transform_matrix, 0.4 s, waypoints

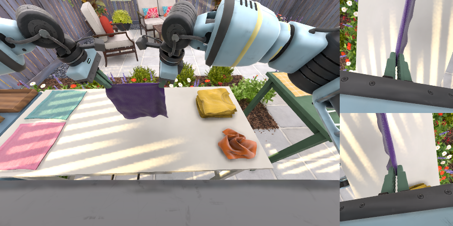R 527 30 1085, 25 26 -93, 96 0 26, 6. L 528 239 1082, 25 -25 -94, -96 2 -26, 6. Base. Head 0 52. Camera 162 0 1361, 62 0 -78, 0 -100 0
right matrix: -0.071 0.965 0.254 0.527 0.966 0.004 0.258 0.030 0.248 0.264 -0.932 1.085; gripper: 0.006
left matrix: -0.085 -0.965 0.248 0.528 -0.969 0.022 -0.246 0.239 0.232 -0.261 -0.937 1.082; gripper: 0.006
base: 0.000 0.000 0.000
head: -0.001 0.899

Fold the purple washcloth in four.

right matrix: -0.071 0.965 0.254 0.528 0.968 0.006 0.250 0.028 0.239 0.264 -0.934 1.084; gripper: 0.005
left matrix: -0.081 -0.965 0.250 0.528 -0.971 0.020 -0.237 0.240 0.224 -0.262 -0.939 1.081; gripper: 0.005
head: 0.001 0.898
